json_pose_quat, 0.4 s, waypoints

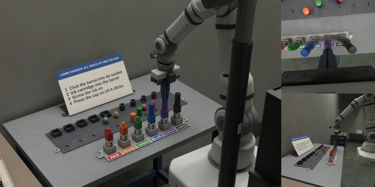R 427 32 159, 0 0 -100, 8 -100 0, 2. Base. Camera -820 907 1036, 74 -45 -49, -52 -85 -1
{"arm": {"position": [0.427, 0.032, 0.159], "rotation": [0.000, -0.999, -0.042, -0.001], "gripper": 0.002}, "base": [0.000, 0.000, 0.000]}

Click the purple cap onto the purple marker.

{"arm": {"position": [0.427, 0.032, 0.149], "gripper": 0.006}}
